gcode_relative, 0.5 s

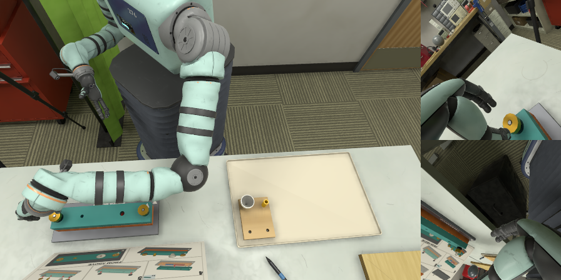R 307 -19 133, 43 87 25, -21 36 -91, 81, tips 13 -10 103, 18 89 104, 3 90 105. L 578 179 124, 0 -1 -100, -81 59 0, 37, tips 13 -15 104, 17 -64 105, 4 -64 105. Base. Camera 417 578 792, -38 -33 -87, -69 72 3

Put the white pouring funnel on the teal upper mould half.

T2 G91 G1 X-29.5 Y28.7 Z25.3 A-2.6 B1.7 C3.0 S56.5
T2 M100 (thumb) -1.5 9.5 0.0
T2 M100 (index) 1.0 -10.2 0.0
T2 M100 (middle) 0.0 -9.8 0.4
